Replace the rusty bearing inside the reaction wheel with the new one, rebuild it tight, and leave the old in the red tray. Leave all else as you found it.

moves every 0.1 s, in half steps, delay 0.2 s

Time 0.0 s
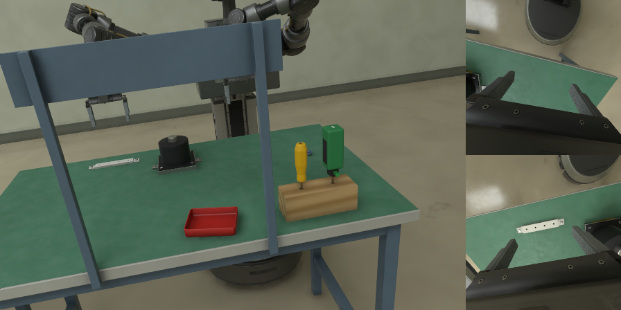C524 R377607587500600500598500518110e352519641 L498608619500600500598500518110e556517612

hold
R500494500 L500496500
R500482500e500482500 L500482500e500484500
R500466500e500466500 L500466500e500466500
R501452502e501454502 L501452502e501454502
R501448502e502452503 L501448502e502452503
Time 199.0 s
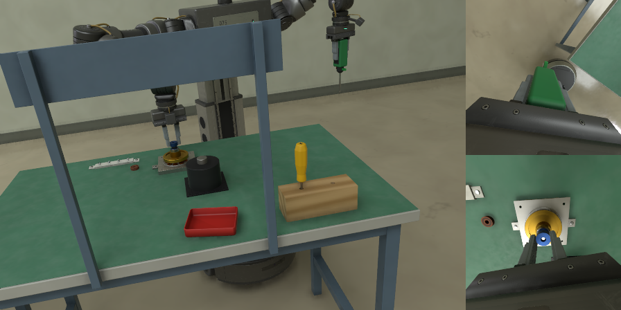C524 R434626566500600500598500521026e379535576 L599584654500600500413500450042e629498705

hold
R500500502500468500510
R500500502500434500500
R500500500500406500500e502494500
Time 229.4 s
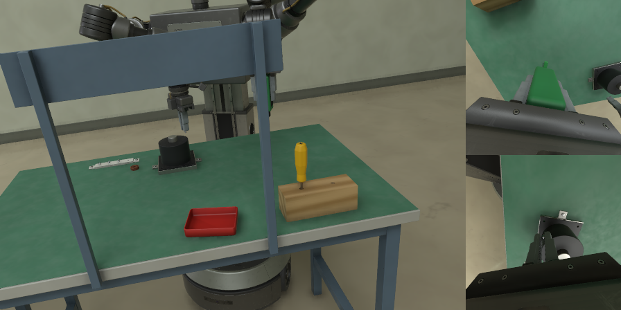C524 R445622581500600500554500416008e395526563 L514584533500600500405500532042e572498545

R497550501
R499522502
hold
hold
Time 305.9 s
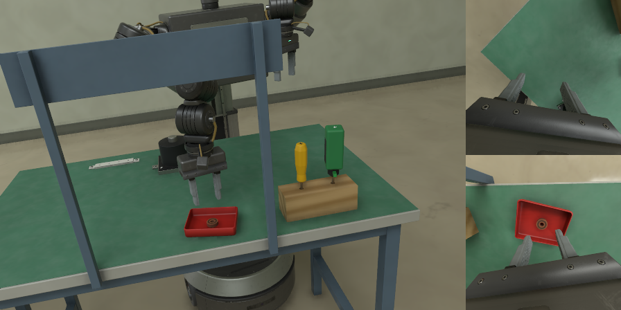C524 R468622467500600499407500463048e425528509 L533577567500600500435500424072e587486592

R448458541
R461472530
R482486516
R496496506
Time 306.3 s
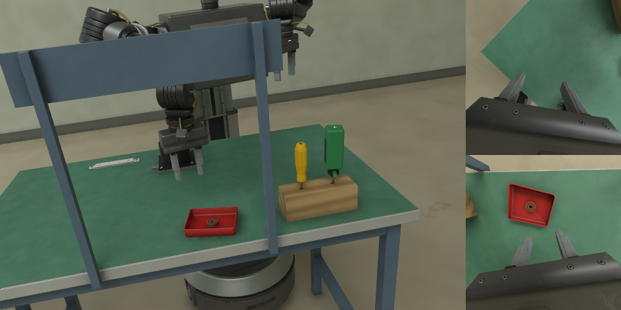C524 R457610475500600499407500463048e410520510 L533577567500600500435500424072e587486592

hold
hold
hold
hold
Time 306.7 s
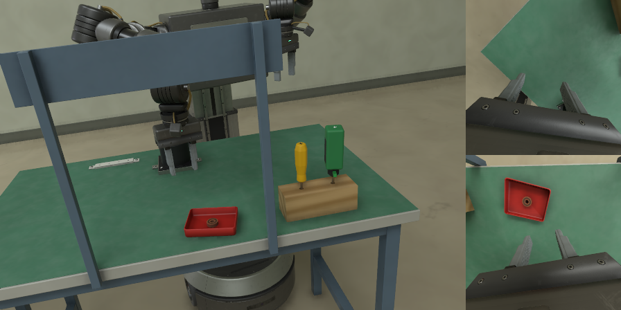C524 R456609476500600500407500463048e409519510 L533577567500600500435500424072e587486592

hold
hold
hold
hold
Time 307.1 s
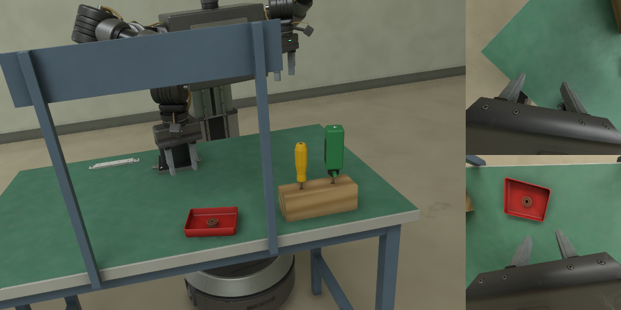C524 R456609476500600500407500463048e409519510 L533577567500600500435500424072e587486592

hold
hold
hold
hold
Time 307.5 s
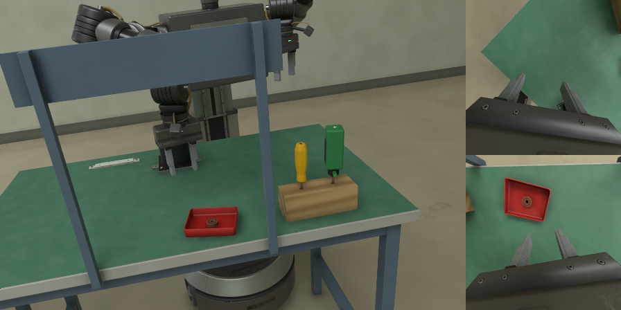C524 R456609476500600500407500463048e409519510 L533577567500600500435500424072e587486592

hold
hold
hold
hold
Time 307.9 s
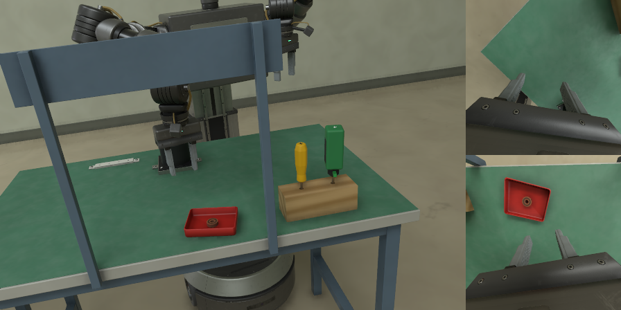C524 R456609476500600500407500463048e409519510 L533577567500600500435500424072e587486592

done
